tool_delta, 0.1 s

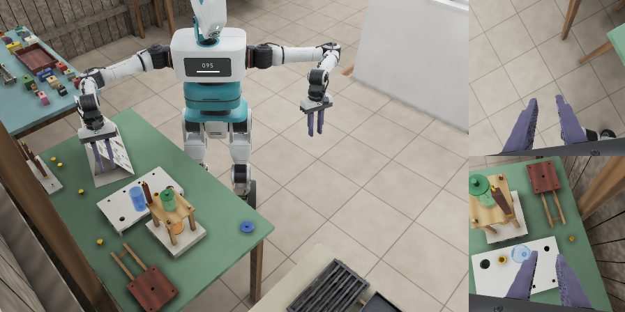R -523 1057 991, 9 93 -34, -94 -3 -33, 32. L 321 1104 1216, 7 98 -16, -92 0 -38, 32. Base. Camera 2112, -2 72 70, 100 3 0

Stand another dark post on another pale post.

R452542502492499515503 L500500500500500500500 B500500500
